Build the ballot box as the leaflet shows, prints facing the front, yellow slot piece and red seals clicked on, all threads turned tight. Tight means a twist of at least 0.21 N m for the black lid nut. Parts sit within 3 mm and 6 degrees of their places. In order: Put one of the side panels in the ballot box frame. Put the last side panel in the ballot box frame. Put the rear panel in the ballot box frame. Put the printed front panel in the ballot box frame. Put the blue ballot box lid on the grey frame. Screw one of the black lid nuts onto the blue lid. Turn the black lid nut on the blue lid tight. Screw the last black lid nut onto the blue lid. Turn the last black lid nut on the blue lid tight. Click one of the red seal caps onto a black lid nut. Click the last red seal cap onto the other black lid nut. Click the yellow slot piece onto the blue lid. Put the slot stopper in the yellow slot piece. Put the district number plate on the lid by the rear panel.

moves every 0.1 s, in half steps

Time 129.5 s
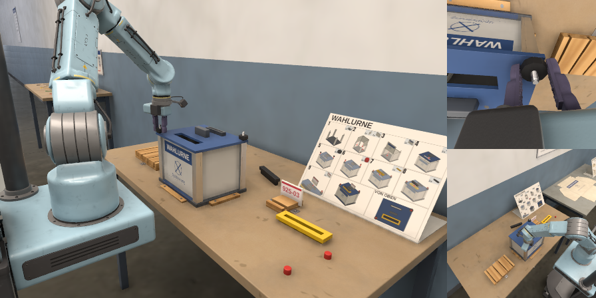C517 R445576534499600500423499564030e402473487

R493496491500580500500e426540521
R495496495500552500500e441536517
R498496498500524500500
hold
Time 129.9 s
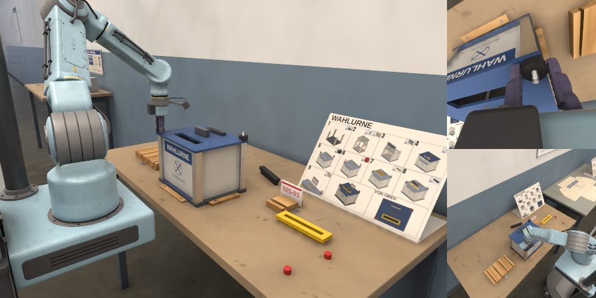C517 R444576533499600501454499589031e391479490

hold
R502498498500502500510
R502498498500502500508
hold
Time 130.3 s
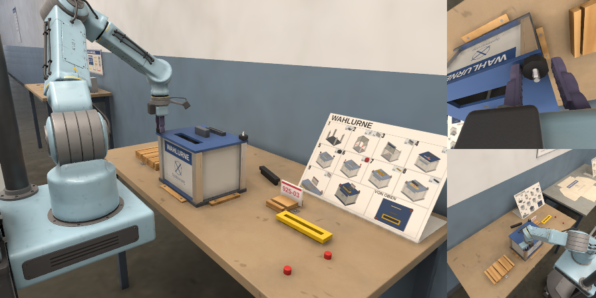C517 R444575532499600501455499589036e391479490

hold
hold
hold
R500484498e489502494
R501466494e479500491
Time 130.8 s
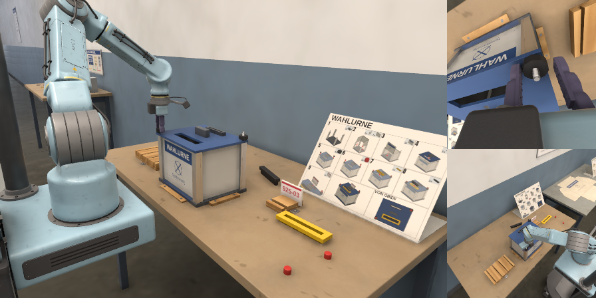C517 R444575532499600500455499589039e390479490

R503452492500494500500e476498486
R508448489500486500495e480496487
R523468471500482500500e489498492
R541492448500480500500e511492498
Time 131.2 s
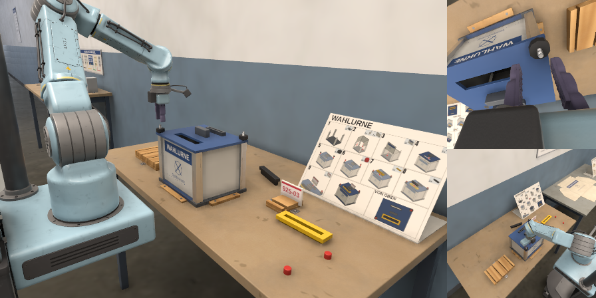C517 R446564529499600501447499585034e386478487

R556510430498476500500e538478492
R562512419498474500500e557466487
R565514411500472500500e570460481
R565514413500472500500e579458476
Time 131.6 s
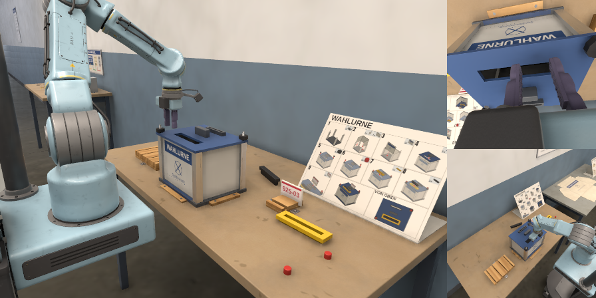C517 R460567512499600501432499573034e397472484

R566514415500472500500e583464477
R566514415500472500500e580472478
R564514415498472500500
R567512413498472500500
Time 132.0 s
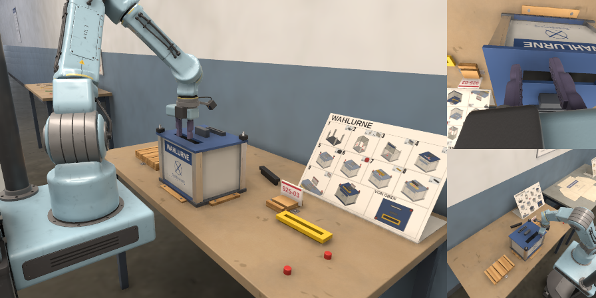C517 R473570495499600501419499559034e415465479

R566512415500472500500
R567514413500472500500
R565514413500472500500
R565512413500472500500
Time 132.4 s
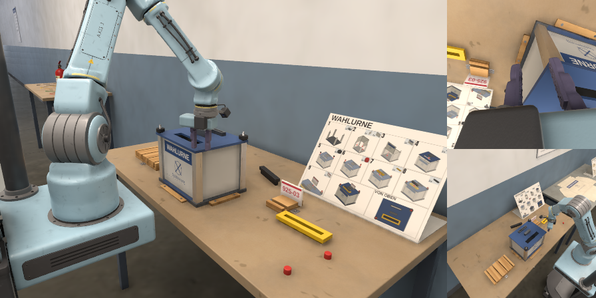C517 R488573476499600500408499540034e434462474

R566512415500472500500
R566514415500472498500
R566514415498472498500
R567512413498472500500
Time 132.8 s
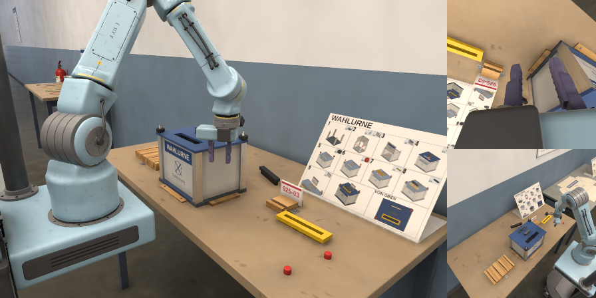C517 R504576455500600500401499517034e452463467

R567512413500472500500
R565514413500474500500
R565514413500472500500
R566514415500472500500
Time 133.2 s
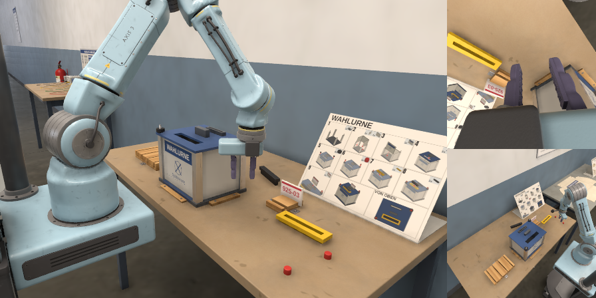C517 R518579438499600500400499498034e470467457

R566516415500472500500
R564522417500470500500
R559536422500468498500
R554554430500466498500
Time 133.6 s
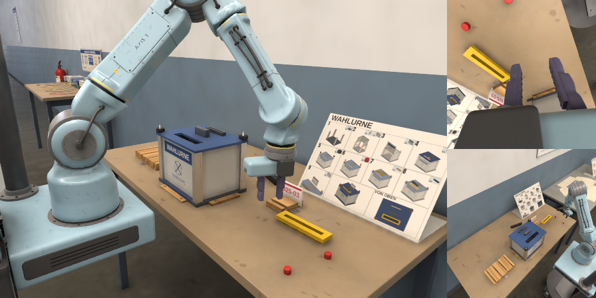C517 R534585418499600501404500472034e485474445

R543576446500464500500
R530592464498466500500
R517600480498470498500
R507598493500472498500
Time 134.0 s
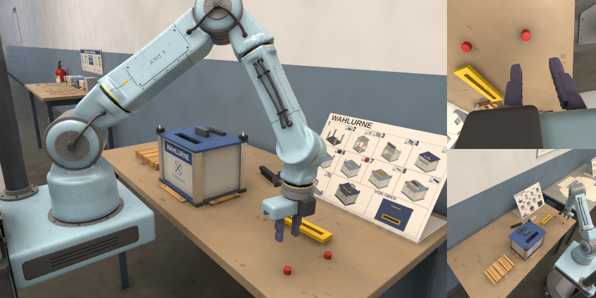C517 R541604409499600501414500449034e500487435

R500576500500480500500
R498548502500488500500
R500522502500494498500
hold
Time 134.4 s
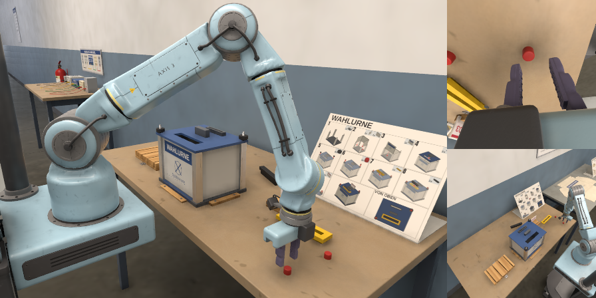C517 R541616409500600501420500439034e506494430

R500500500
hold
R500502500
R500508502
R500516502
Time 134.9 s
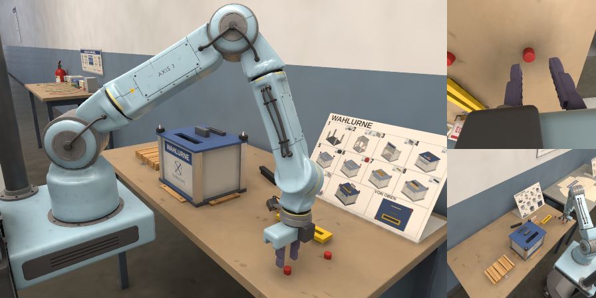C517 R541617409500600501420501439034e506494430

R500526500
R500532500
R498530500
R498520500
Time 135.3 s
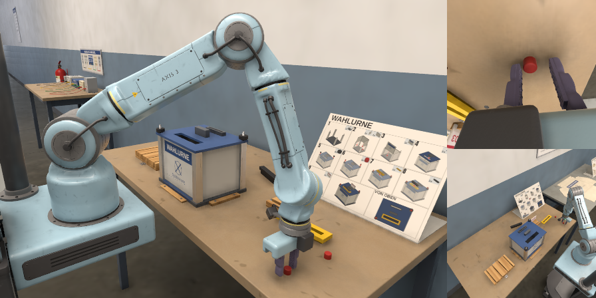C517 R541623409500600501420501440034e509499428

R498510498
hold
hold
R500500500500498500466
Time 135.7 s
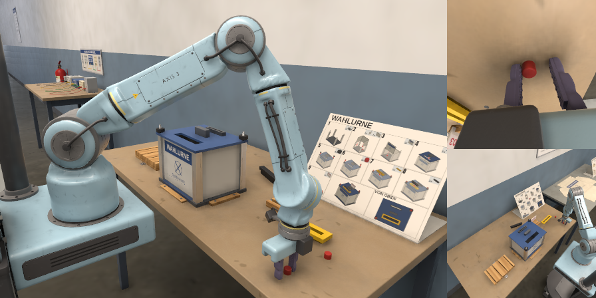C517 R541624409500600501420501440034e509500428

hold
hold
hold
hold
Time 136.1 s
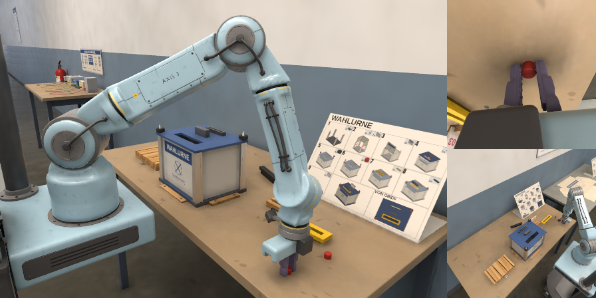C517 R541624409500600501421501439017e510500428

hold
hold
hold
R500484500
R500462500
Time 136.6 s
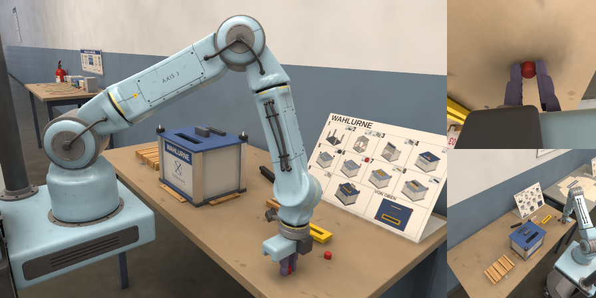C517 R541623409500600501421501439017e509499428

R498434500
R498412502
R495400505
R490398511
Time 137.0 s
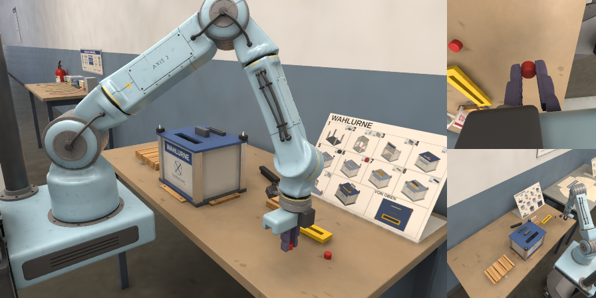C517 R540605409500600501421501439017e500486432

R477408529
R463424551
R453446567
R443464578
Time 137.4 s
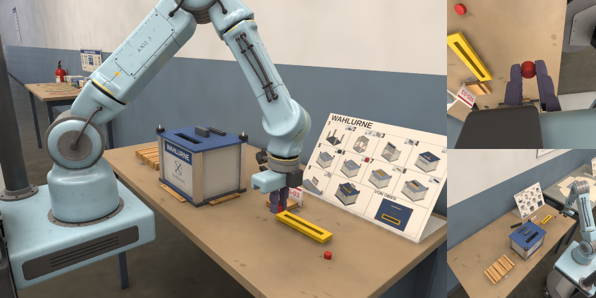C517 R533588419500600501421501439017e486473440

R438476583
R438480585
R440482584
R438482585
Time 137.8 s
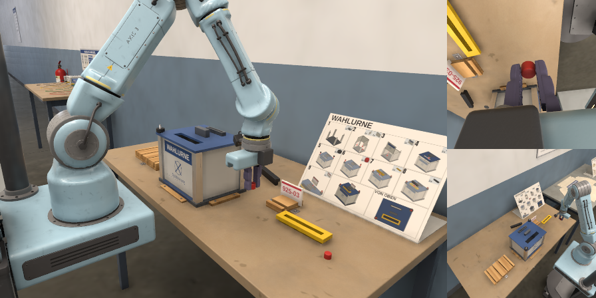C517 R519583438500600501421500439017e472466450

R438482583500502500500
R438482583
R438482583
R440480586
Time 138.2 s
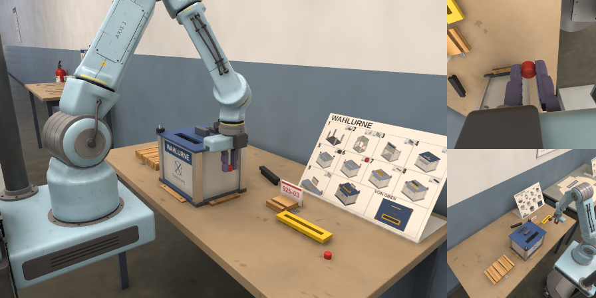C517 R505579456500600500420500439017e457461457

R440480584
R438482583
R438482583
R438480585
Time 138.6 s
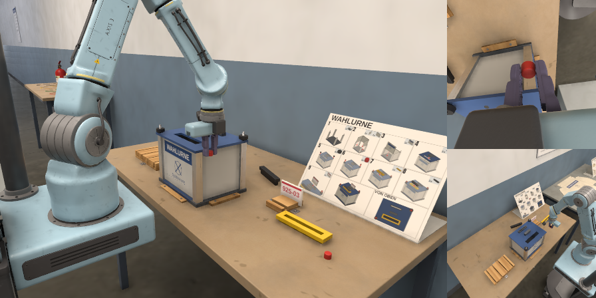C517 R493575472500600500420500440017e443458462

R440480584
R440482584e446498520
R440482584e448500520
R440482584e453502515
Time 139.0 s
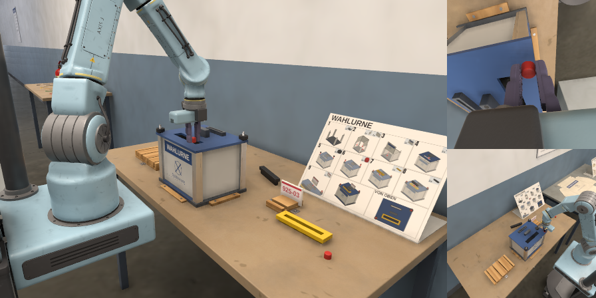C517 R479570491500600500420500439017e431457466

R440480584e455504515
R438480583e457506517
R438482583e461510518
R440482584e462512520
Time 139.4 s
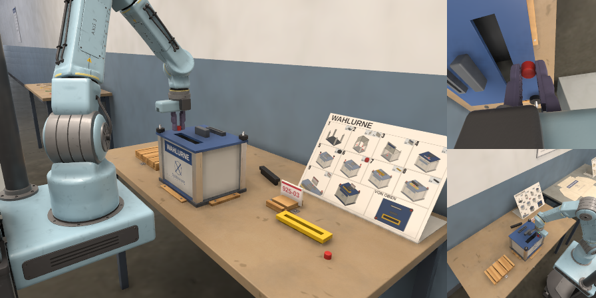C517 R463566511500600500420500439017e421459469

R440480586e464514525
R440480584e465516527
R441482580e467518527
R446486572e472520526
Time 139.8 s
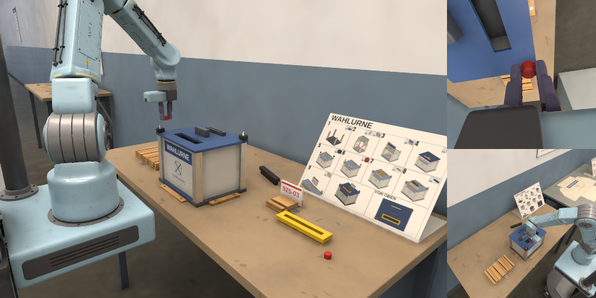C517 R451562527500600500420500439017e413462475

R462504551e479520527
R479522529
R492530513
R497532504
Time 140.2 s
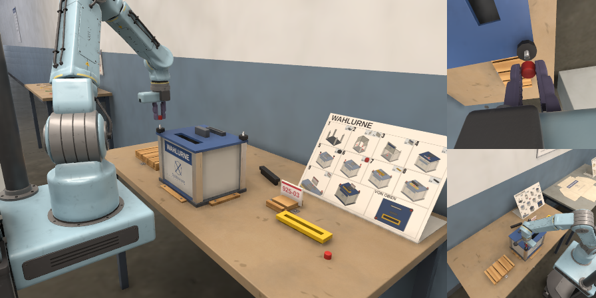C517 R444565537500600500420500439017e409466480

R500520500
R502508498500500502500
hold
hold
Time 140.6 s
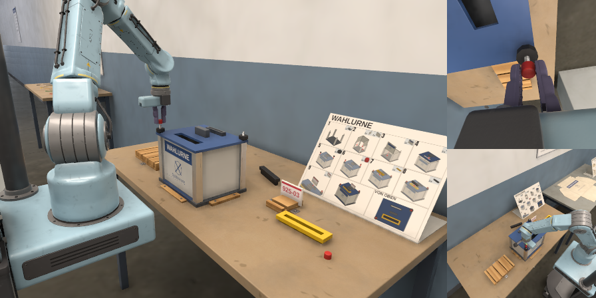C517 R444568537499600500421499439017e410467482

hold
R498502502
R500506502
R500510502
R500512500
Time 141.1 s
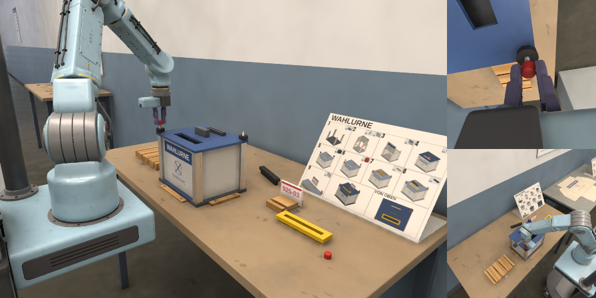C517 R444568537499600500421499439017e410468483

R500510500
hold
hold
hold
R498506500
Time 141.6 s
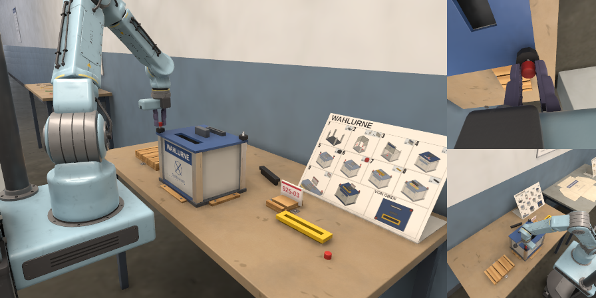C517 R444570537499600500421499439017e410468483

R498512500
R500514500
R500516500
R498518500
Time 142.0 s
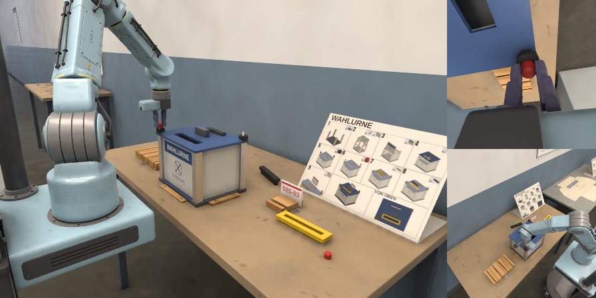C517 R444571537499600500421499439017e410468484

hold
hold
R498506500
R498498500
R498496500
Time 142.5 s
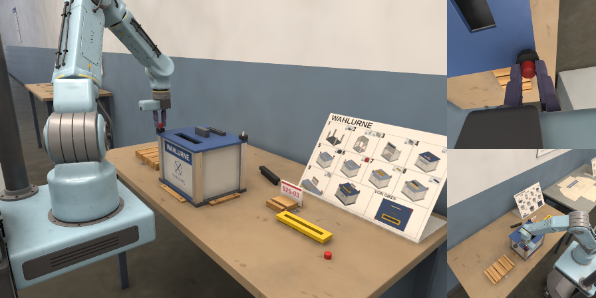C517 R444571537499600500421499439017e410468483

hold
hold
R498496500500500500510
R498496500500500500509
hold
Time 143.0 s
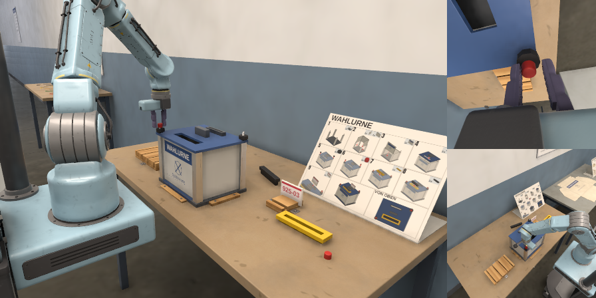C517 R444571537500600500420500439025e410468483

R498496500
hold
hold
hold
R500484502
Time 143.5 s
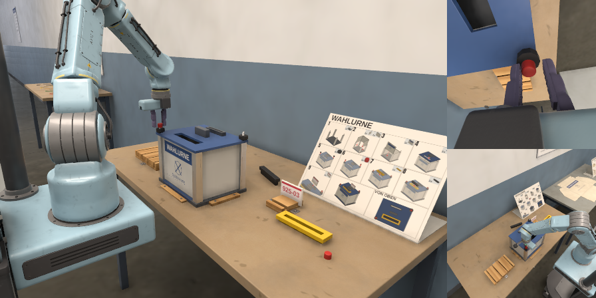C517 R444570537499600500420499439026e410468483

R502466502500500500508
R504444501
R509432495
R519450483
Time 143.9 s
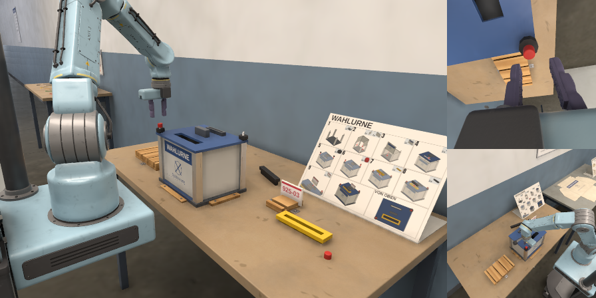C517 R445559537499600500421500439034e410464478

R534482467
R555508450
R569520436
R574526429
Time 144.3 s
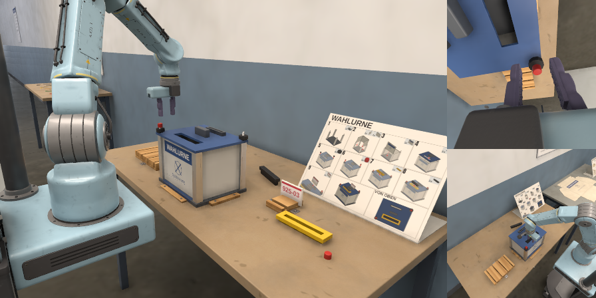C517 R456559527499600500421500439034e416461473

R576528429
R576526429
R574526429
R574526429
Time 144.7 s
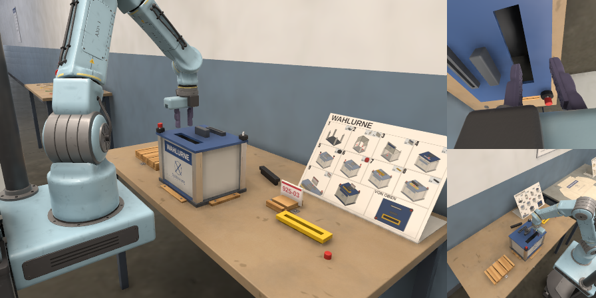C517 R473565512499600500421500439034e426460471

R574526429
R574526429
R574526431
R576526429
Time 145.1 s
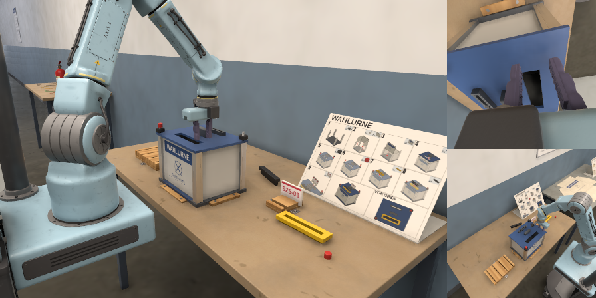C517 R489571496499600500421500439034e438461471

R576526429
R574526429
R574526431
R574526431
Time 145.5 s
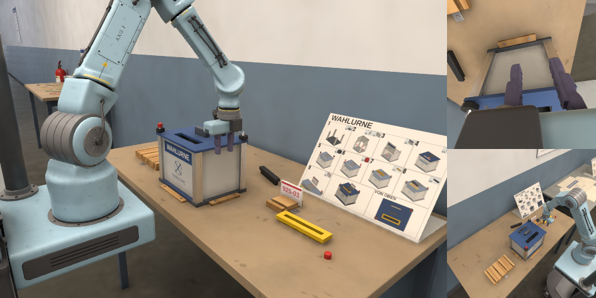C517 R506577481499600500420500439034e453465469

R574526429
R576526429
R574526429
R574526429e568532481
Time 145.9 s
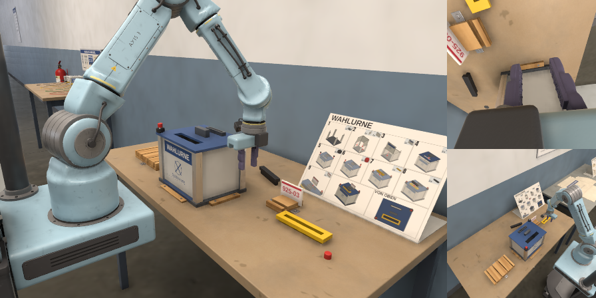C517 R521582467499600500420500439034e469470465

R576526431
R576526431
R574526429
R574526429
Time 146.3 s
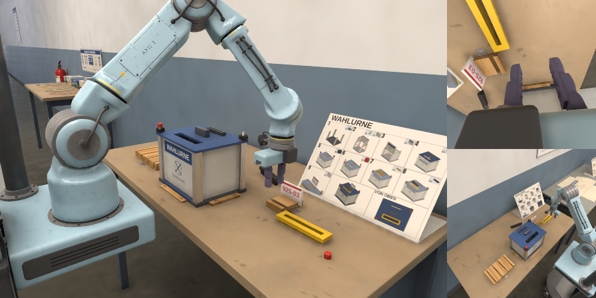C517 R538588452499600501420500439034e484479459

R574526431
R574526429
R574530429
R571542434
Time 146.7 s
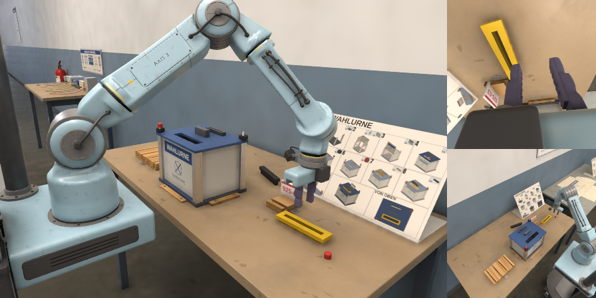C517 R557595434499600501420500439034e498489450

R564554443
R547572457
R531584471
R516570486
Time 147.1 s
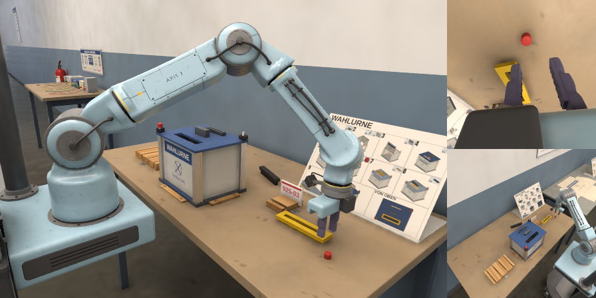C517 R568610424499600501420500440034e510504443

R505546497
R500520502
hold
R500500500
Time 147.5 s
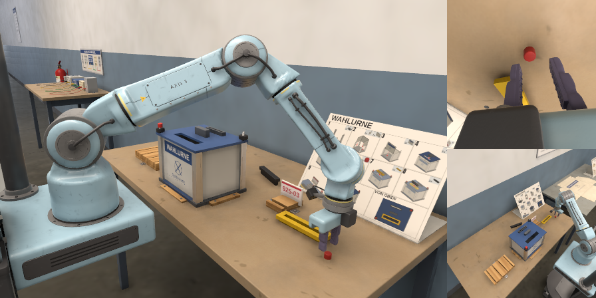C517 R569616424500600501420500440034e512509442

hold
R500502500500498500500
R500510500
R498518500
R498526500
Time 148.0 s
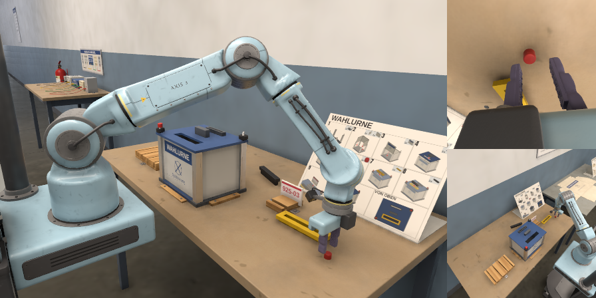C517 R568618424500600501421500439034e513510442

R498532500
R498528500
R498520498
R498510498
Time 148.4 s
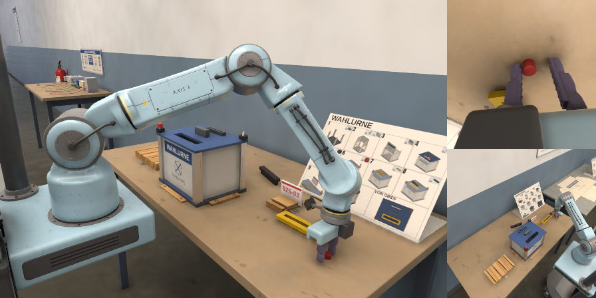C517 R568624424500600501421500439034e514514441

R500504500
hold
R500500502500500500466
hold
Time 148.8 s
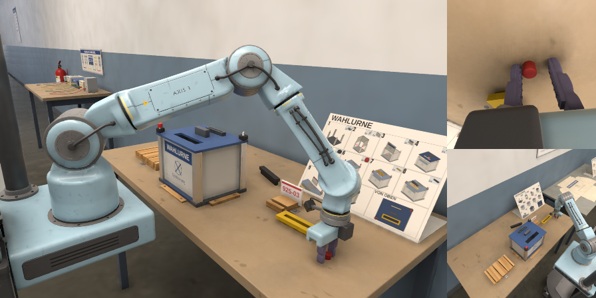C517 R568624424500600501421500439032e514514441

hold
hold
hold
hold
